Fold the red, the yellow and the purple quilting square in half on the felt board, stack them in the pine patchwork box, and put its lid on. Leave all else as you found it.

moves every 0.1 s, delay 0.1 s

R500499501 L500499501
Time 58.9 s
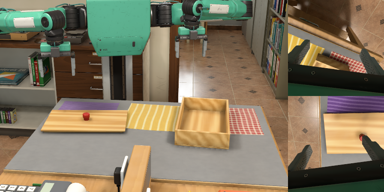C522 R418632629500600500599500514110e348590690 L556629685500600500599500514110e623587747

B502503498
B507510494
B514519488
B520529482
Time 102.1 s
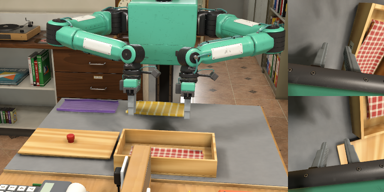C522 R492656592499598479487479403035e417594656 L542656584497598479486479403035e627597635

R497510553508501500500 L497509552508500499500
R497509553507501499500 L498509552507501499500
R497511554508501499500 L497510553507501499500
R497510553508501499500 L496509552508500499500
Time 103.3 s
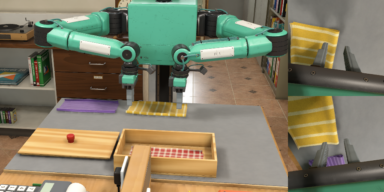C522 R489665637500600500485500401035e402597666 L539664628500600500485500401035e631600636

R500515502 L501515501
R500530502 L502531501
R500530501 L502530501
R500520502500500500489 L501519502500501500489
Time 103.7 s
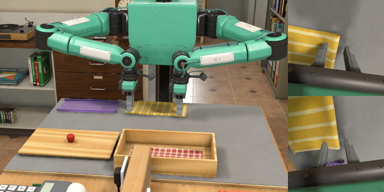C522 R489673638500600500485500401035e402601666 L540673628500600500485500401035e631604636

R501509507 L501509506
R502502510499500500487 L501503509499500500481
R502502509 L502503510
R501502508500501500494 L502503508500500500494
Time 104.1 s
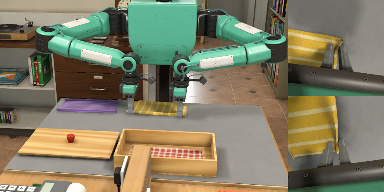C522 R490676640500600500485500401013e402604666 L540676630500600500484500401012e631607637

R501502507501501500494 L502503508501500500494
R500502506
L501503504
hold
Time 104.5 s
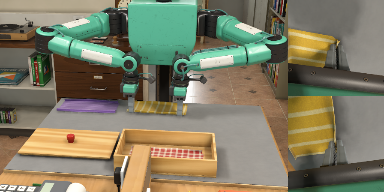C522 R490676642500600500484500401005e402604666 L540676632500600500484500401004e632607637

hold
R500479497 L502480497
R502456491 L503457491
R503445486499499500495e503470498 L503445486499499500495
R504447483499499500500e506470497 L504447483
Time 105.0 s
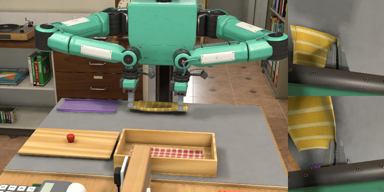C522 R490667640500600500484500401004e402600666 L541667630500600500484500401002e633603637

R506453473497500500500 L507454474497500500500
R510461464495499500500 L510462465495499501500
R512472455494498500500 L512472457494498501500e506486504
R514483449492498500500 L514483452492498501500e504491503
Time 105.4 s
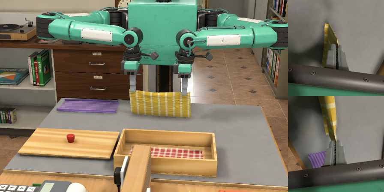C522 R493647628500600496485496401002e406588664 L544647619499600496485496401002e635593639

R514489446491498500500 L514490449491499501500e503497502
R513494445490498501500 L513493448490499501500e502501501
R509498444489499501500 L510498447489498501500e497503498
R505502444488499500500 L506502446488498501500e493503496
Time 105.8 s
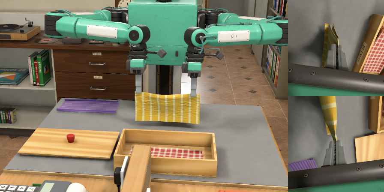C522 R498642607500599486488486402002e417586657 L549642599498599486487486402002e637591640

R499507443487499500500 L500506445488499501500e488507493
R495511443487499501500 L495509444487500501500e482509490
R493512444487500502500 L493512445487500502500e481511490
R493514446487500502500 L492515447487500502500e479512490
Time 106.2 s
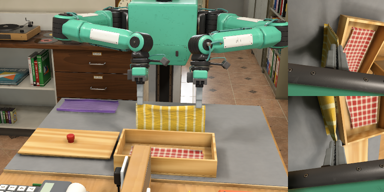C522 R499644579499595468489468406002e425588653 L551644572497595468489468406002e632593637

R494517449488500501500 L493517449488500501500
R494520452489500501500 L493520452490501501500
R493524455491500501500 L493523456491501501500
R494527459492500501500 L494526460492500501500
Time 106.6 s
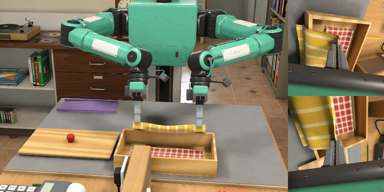C522 R497651556497588453490453412002e434595649 L548651549495588454490453412002e623598633

R495528467493500500500 L494528467493500501500
R496528475495499500500 L495528475e475516494
R497527481 L496527482497500500500e477516495
R498526486498500500516 L496525486497500500516e480517497
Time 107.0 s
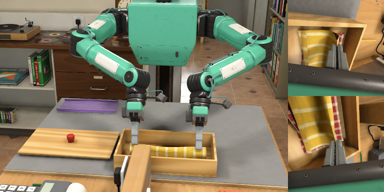C522 R495663540497584446490446416002e443603646 L547663533494584447490446416002e613606630

R499517492 L497517493
R499505497 L499504497
R499499501 L499499501
hold
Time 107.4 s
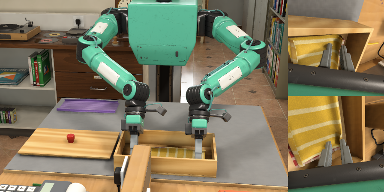C522 R495671536497583445490445417018e448608645 L546670528494583445490444418018e609610630

hold
hold
hold
hold
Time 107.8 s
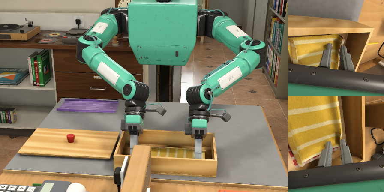C522 R494671536497583445490445417018e448609645 L546670528494583444490444418018e608610630

hold
R499492496501500500500 L499492495501500500500
R499482492503500500506 L498483492503500500506
R498467501506500499500 L498467500506500499500
R496458515508500499507 L497457514509500499500
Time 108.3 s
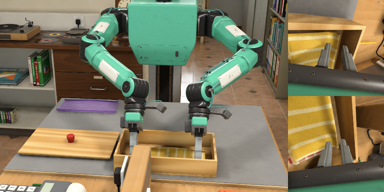C522 R494666533497585447490447415024e451607645 L545666526494585447490447416024e606609629

R485465530509500499500 L486464530509500500500
R475483541508500500500 L475482541508500501503e501490500
R468498545507500500500 L469497545507500502500e502495500
R466504545506500499500 L467502545507501503500e500498500
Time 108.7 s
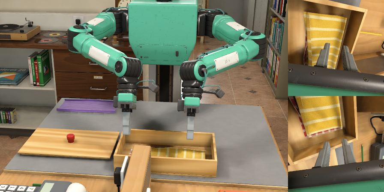C522 R487654547498591458490458410026e439599647 L538654540493591458491458410027e607601629

R466506546506500499500 L468505546507501503500
R467505546507500500503 L468504546506500502500
R467506547507500500500 L467505547506500502500
R467506547506500500500 L467504547506501503503
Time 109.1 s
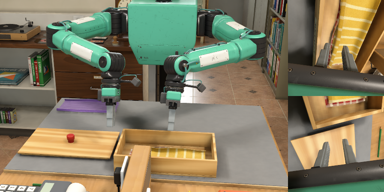C522 R473656566498594466490466406029e417597656 L524656559490594467491466406027e607601629

R466506546506500500500 L468504546506501503500
R467505546507500500500e465499528 L468504546506501503500e487504498
R467505546507500499500e467499529 L468504546507500503500e486502498
R467505546506500500503e468501531 L468504546507500503500
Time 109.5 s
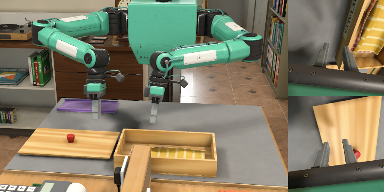C522 R458658586499597474490474404029e399597669 L509658580485596476491474404030e604602628

R467506546506500500500e469502534 L468504546506501502500
R468505546506500500500 L468503546506501502503
R467505547507500500500 L468503546506501503500
R467504546507500500500 L468502545506500503500
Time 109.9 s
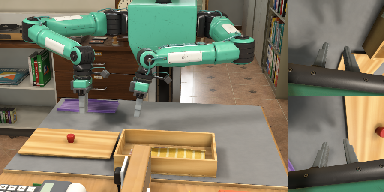C522 R444660606499598482490482402032e385597684 L495660599482597485492483402033e596605628

R468505546506500500500 L469504546506500503500e477506500
R468505546506500500503 L469503546506501503500
R468504546506500500500 L469503546506501503500
R468505546507500500500 L469504546506501503503
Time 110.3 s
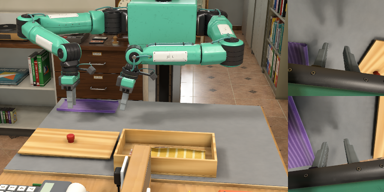C522 R429663626500600491491491401035e374597702 L480662619478597494491491401033e587607627

R468504545507500500500 L469503545506501503500
R471504542506500500500 L471503542506500502500e472508504
R483502527 L483501526504500502500
R495499509501500500500 L496499509
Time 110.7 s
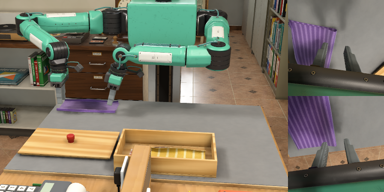C522 R416665644500600499491499400035e367599722 L467664638475597502491500400036e574612629

L502499500
R502499499 L502500499500500500500
hold
hold
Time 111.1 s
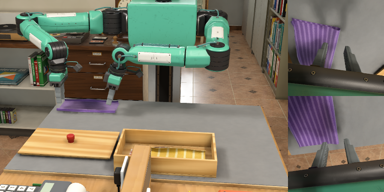C522 R415665645500600500491500400035e367599724 L467664638474597503491500400036e574612629

R501515501 L501515501
R502530501500501500500 L502530500500501500500
R502529500 L502529499
R501519501500500500489 L502519501500500500488
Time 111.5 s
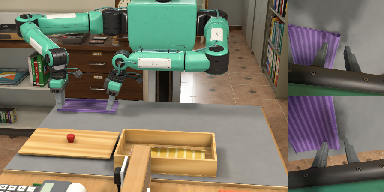C522 R415672645500600500490500400035e367601723 L467671638474597503490500400036e573616630

R501508506 L502509506
R502502510499500500487 L502502510500500500488
R502502510 L502503510
R501502508500500500494 L501503508500500500494
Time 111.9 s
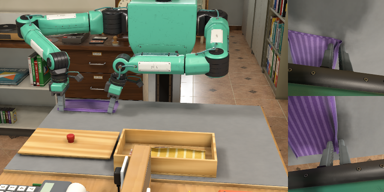C522 R416676647500600500490500401013e367602724 L467675640474597503490500400013e574619630

R501502507501500500494 L502503507500500500494
R501502507 L502503506
L501503505
hold
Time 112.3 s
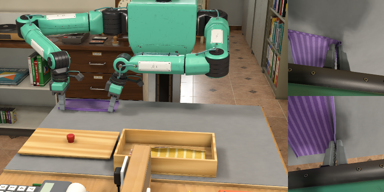C522 R416676649500600500490500400004e367602726 L468675642474596502490500400005e574619630

hold
hold
R507481497 L507481497500501498500e504486497
R513459491e504488487 L514459491e508474495
R517447486500500500495e505484481 L518448486500500498495e512470495
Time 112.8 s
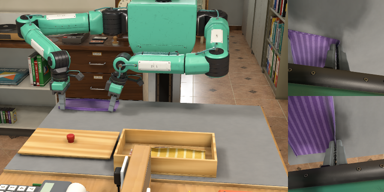C522 R417674648500600500490500400003e367602725 L469673641475597503490500401003e574617630

R521447485e506485477 L521450485500500498500e514471496
R526454482499500500500e508486472 L525455482499500497500
R532462478498500500500 L532462478498500497500
R539473476497500500500 L539474475497500497500
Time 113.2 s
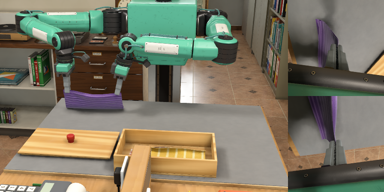C522 R426652641500600499490499400002e369595716 L477651634478598502490500401002e582604628

R546483474497500500500 L545484473496500496500
R549491472496501500500 L548491472496499496500
R549495472495501500500e526492455 L549495472496499496500e539493503
R548496473495500500500e528492457 L549497472495500496500e540493506
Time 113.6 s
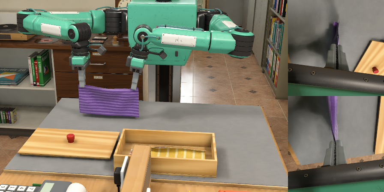C522 R444644630500600495490495401002e377591697 L496643623483599497490495401002e597598628

R548496474496500500500e530494458 L548497473495500496500e538495508
R549496473496500500500e533496459 L548497473496500496500e536497508
R549497472495500500500e535496461 L548498473496500496500e534498510
R549497473495500499500 L549498472495500496500e535497511
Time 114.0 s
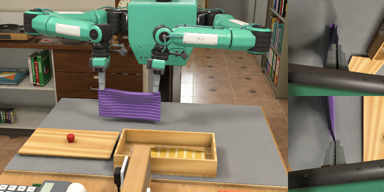C522 R465642617500599490489490401002e390588678 L517642610489599490490489401002e614596631

R548496473495500499500 L549497472495499497500
R547496473495500500500 L548496472495499497500
R546497471495500500500 L546497471495500496500
R540500464494500500500 L540500464493500497500
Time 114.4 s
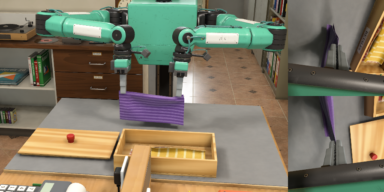C522 R486641605500599483489483402002e407586663 L538641597493598484490483402002e629595636

R530503457492500500500 L530504456491500498500
R514507451489500501500 L515507450490500499500e498503499
R501510446487500501500e521507489 L502509446488499500500e486504493
R494511445487500501500 L494510446487500501500e481509490
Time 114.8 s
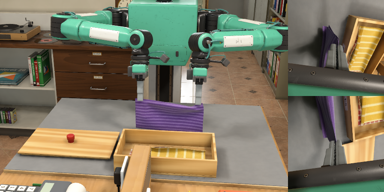C522 R500643586499596472489473404002e423588654 L552643578496596473489472405002e634596638

R492512446487500501500 L492512447487500501500e479510490
R492516449488500501500 L492516449488500501500e476513489
R491519452490500501500 L492519452490500501500
R492522455491499501500 L493521455491500502500
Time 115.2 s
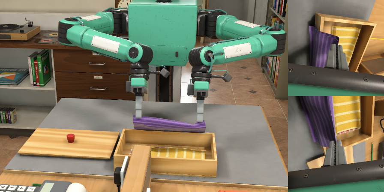C522 R498649562498590456489456411002e431593650 L550649555496590457490456411002e626600635

R493525459492499501500 L493525460492500501500
R493526466494500501500 L494526467494500501500
R494527473495500501500 L494526473495500501500
R494526479496500500500 L495526479496500501500e477514495
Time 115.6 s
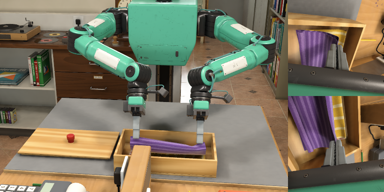C522 R496658546497585448491448415002e441601647 L548658538495585448490448415002e616607631

R495524484498500500516 L495524485498500500516
R496515491 L496514491
R498504496499500500500 L497504497499500500500
hold
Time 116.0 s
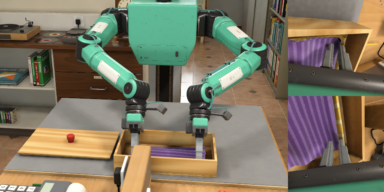C522 R495670536497583445491445417018e448608645 L547670529494583445491445417018e609612630

hold
hold
hold
hold
hold
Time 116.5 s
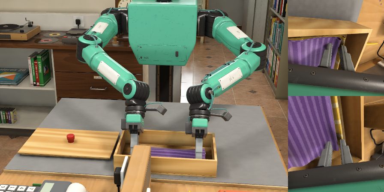C522 R495670536497583444491444417018e448608645 L546670528494583445491444418018e609612630

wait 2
R499493496501500500500 L499493495501500500500
R498484492503500500506 L499484491503500500506
R498469499506501499500 L501469500506500500500
R497459510508502498504 L504458514508500499503
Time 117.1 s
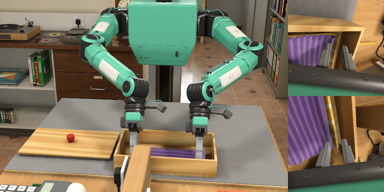C522 R494666533497585447490447416024e451607645 L546666526494585448490447416024e606611629

R490465517506504495500 L511462530509500499500
R482480519504508492503 L517475542509500499500
R476493517502511491500 L522488547508500499500
R474499516501511490503 L524494548507500499503e541491513
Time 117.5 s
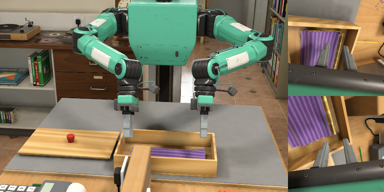C522 R489653540501589454479456413031e444600646 L552652540495591459490458410026e615603631

R473501516501511490500 L524496549507500499500
R473501516501511490503 L523495550506500499500
R474501516501511490500 L524495550507500499500
R474501516501512490503 L525495550507500499503
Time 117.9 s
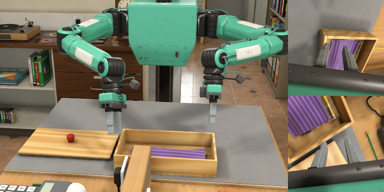C522 R477654546506589455458462418037e428601651 L562650561496594467489467406029e633600638

R474501515500512490500 L524496550507500499500e532496520
R474501515500511490503 L524496550507500499500e531497521
R474500516501511490500 L524495550507500499500e529497522
R474501516501511491503 L524496550507500500503e528499523
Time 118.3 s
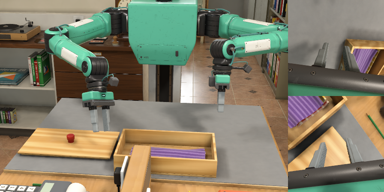C522 R466654553512588454439470427043e414603658 L573648582498597476488476404032e648599647

R474501515501511491500 L524496550507500499500e527500524
R474500515500512490503 L525495550507499499500e525497525
R474501516500512490500 L525495550507499499500
R473501515501511490503 L524495550507500499503
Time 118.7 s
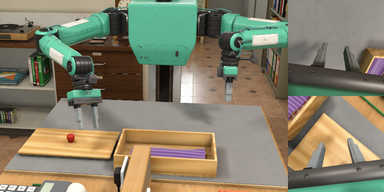C522 R456655558516587453425479437049e402605666 L582646601498599484489484402035e661598658

R474500515501511490500 L524495550507500499500
R474500515501511490503 L524495550507500500500
R474500515500511490500e481501520 L524495550507500500500
R476500514500511491500e483503520 L523495547507500499500
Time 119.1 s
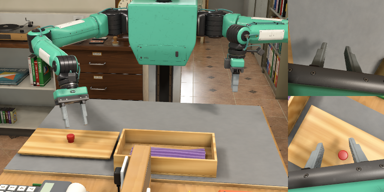C522 R443656565521584450412494453055e392608676 L594644625499600495488495401038e673598672

R485500509500507495500e491503511 L514497529
L505499510502500500503
L500501501
R500499500
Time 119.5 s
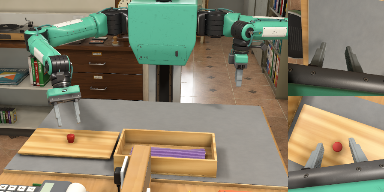C522 R438656568522583448408500461055e387608682 L599643635500600500488500401041e678598682

hold
hold
hold
hold
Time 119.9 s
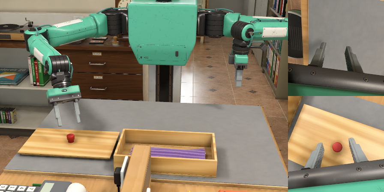C522 R438656568522583448408500461055e387608682 L599643635500600500488500401041e678598682

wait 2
R501515501
R502531501500500500492
R502533501
R501525501 L500499501
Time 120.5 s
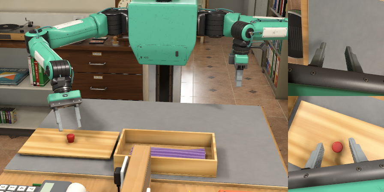C522 R439663568522583449408500461054e388611681 L599643635500600500488500401041e678598682

R500513501
R500503501
hold
R500499502500500500460
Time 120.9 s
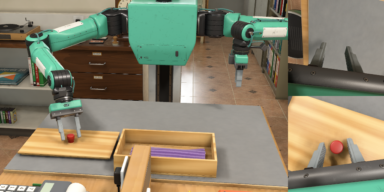C522 R439670568522583448408500461047e388614681 L599643635500600500488500401041e678598682

R500499501500500500460
R499499501500500500460
R500499501500500500473
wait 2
R500484501
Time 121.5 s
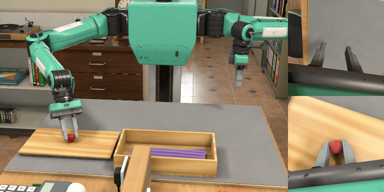C522 R439670568522583449408500461027e388614681 L599643635500600500488500401041e678598682

R500470501
R500462501
R502463501
R513468497
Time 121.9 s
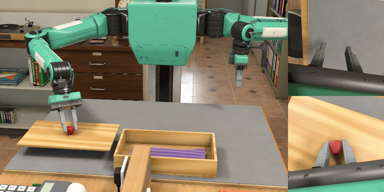C522 R439660568522583449408500461027e387610681 L599643635500600500488500401041e678598682

R526476493
R539485488e521490476
R547494486
R551498486
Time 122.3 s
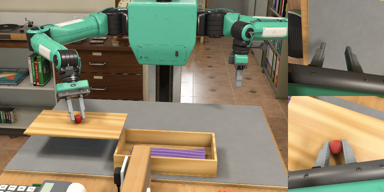C522 R449650565522583449408500461027e392605675 L599643635500600500488500401041e678598682

R550499486
R550498486
R549498486
R550498486
